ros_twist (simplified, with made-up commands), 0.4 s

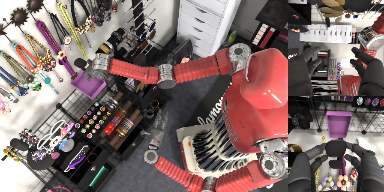R 767 -369 1002, 41 -39 -82, 66 75 -3, 42, tips 18 -29 146, 18 29 146, -18 31 146, -18 -31 146. L 422 -115 853, -42 -91 -1, 1 -1 100, 79, tips 18 48 147, 18 -48 147, -18 -48 147, -18 48 146. Camera 511 324 2089, 0 -42 -91, -99 13 -6

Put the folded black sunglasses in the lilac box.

right_twist: {linear: {x: 0.000, y: 0.001, z: -0.086}, angular: {x: 0.00, y: 0.00, z: 0.00}}
right_gripper: {position: 0.027}
right_thumb: {thumb_x: 0.000, thumb_y: 0.000, thumb_z: 0.000}
right_index: {index_x: 0.000, index_y: 0.000, index_z: 0.000}
right_middle: {middle_x: 0.000, middle_y: 0.000, middle_z: 0.000}
right_ring: {ring_x: 0.000, ring_y: 0.000, ring_z: 0.000}
left_twist: {linear: {x: 0.002, y: -0.001, z: -0.085}, angular: {x: 0.00, y: 0.00, z: 0.00}}
left_gripper: {position: 0.080}
left_thumb: {thumb_x: 0.000, thumb_y: 0.000, thumb_z: 0.000}
left_index: {index_x: 0.000, index_y: 0.000, index_z: 0.000}
left_middle: {middle_x: 0.000, middle_y: 0.000, middle_z: 0.000}
left_ring: {ring_x: 0.000, ring_y: 0.000, ring_z: 0.000}
